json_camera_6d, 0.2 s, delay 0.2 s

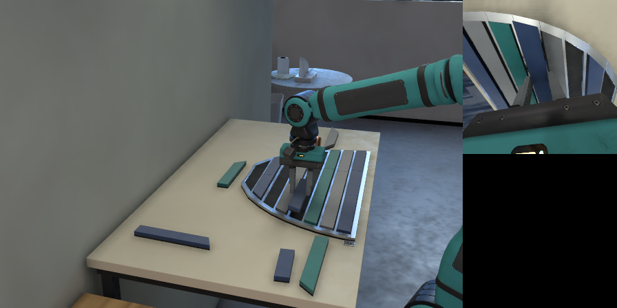R 185 95 1370, 0 93 37, -95 -11 29, 32. Camera 1449, -1 -93 -37
{"arm": {"position": [0.185, 0.095, 1.370], "rotation": [-0.306, 0.353, -0.884, -0.952, -0.110, 0.285], "gripper": 0.032}}

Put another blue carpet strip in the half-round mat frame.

{"arm": {"position": [0.190, 0.096, 1.372], "rotation": [-0.306, 0.353, -0.884, -0.952, -0.100, 0.290], "gripper": 0.000}}
